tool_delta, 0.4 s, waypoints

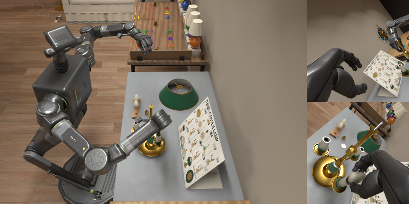R 23 953 807, 1 100 3, 5 -3 100, 24, tips 15 26 124, 24 65 125, 6 66 125, -10 43 55, -22 42 51. L -42 802 1287, 39 70 -59, -39 71 59, 40, tips 15 -19 125, 23 -74 126, 6 -74 125, -10 -40 66, -21 -39 60. Base. Camera 1197, 0 69 73, 100 0 0

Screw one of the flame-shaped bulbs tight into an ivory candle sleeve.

R501500502500500500485t500512497i498495498m500494498r500500500l500500500 L500500500t500500500i500500500m500500500r500499499l499500499 B500500500
